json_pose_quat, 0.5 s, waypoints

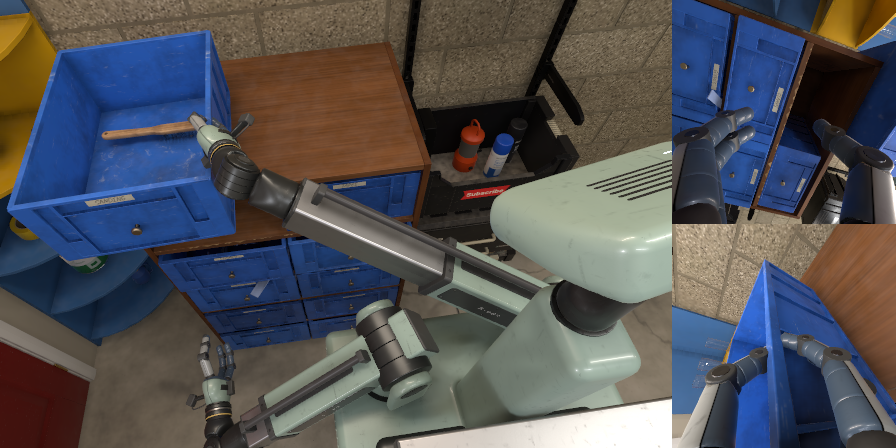R 500 481 1406, 90 31 -32, -10 -57 -82, 13, tips 0 -12 144, 12 3 145, -12 33 146. L 190 583 962, 100 8 -4, 2 26 97, 65, tips 0 41 145, 12 -41 146, -12 -40 146. Camera -186 284 2017, 55 -4 -84, -13 -99 -4
{"right": {"position": [0.500, 0.481, 1.406], "rotation": [0.370, -0.762, 0.283, -0.451], "gripper": 0.013, "thumb": [0.000, -0.012, 0.144], "index": [0.012, 0.003, 0.145], "middle": [-0.012, 0.033, 0.146]}, "left": {"position": [0.190, 0.583, 0.962], "rotation": [0.530, 0.416, 0.589, 0.446], "gripper": 0.065, "thumb": [0.000, 0.041, 0.145], "index": [0.012, -0.041, 0.146], "middle": [-0.012, -0.040, 0.146]}}

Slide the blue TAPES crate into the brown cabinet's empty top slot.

{"right": {"position": [0.487, 0.440, 1.425], "rotation": [0.422, -0.732, 0.283, -0.454], "gripper": 0.000, "thumb": [0.000, 0.010, 0.132], "index": [0.012, -0.014, 0.135], "middle": [-0.012, 0.006, 0.139]}, "left": {"position": [0.189, 0.582, 0.962], "rotation": [0.530, 0.417, 0.589, 0.446], "gripper": 0.066, "thumb": [0.000, 0.042, 0.145], "middle": [-0.012, -0.041, 0.146]}}
